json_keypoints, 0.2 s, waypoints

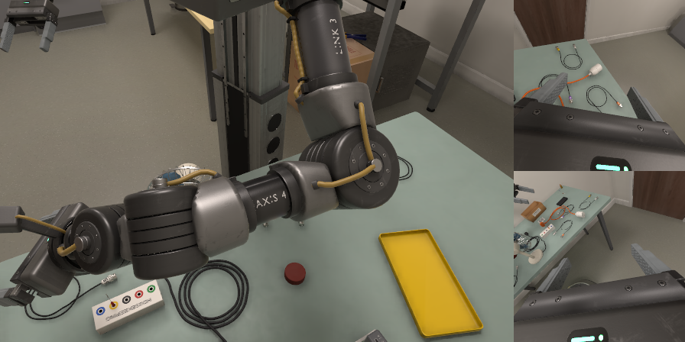R 328 -359 1026, 67 51 -54, 55 -83 -11, 110. L 558 234 994, 46 -71 -52, -83 -56 3, 110. Base. Camera 509 648 1435, -50 -49 -71, -71 71 1
{"right": {"points": [248.1, -420.3, 1090.7, 292.2, -304.8, 1032.8, 363.7, -412.5, 1018.7]}, "left": {"points": [502.3, 319.5, 1056.8, 504.0, 197.4, 995.8, 611.7, 270.1, 991.8]}, "base": [0.0, 0.0, 0.000]}

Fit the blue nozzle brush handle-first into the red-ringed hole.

{"right": {"points": [249.5, -420.8, 1090.1, 293.6, -305.3, 1032.2, 365.0, -413.0, 1017.9]}, "left": {"points": [503.9, 318.8, 1056.1, 505.6, 196.8, 995.1, 613.3, 269.5, 991.0]}, "base": [-0.2, 0.0, -0.001]}
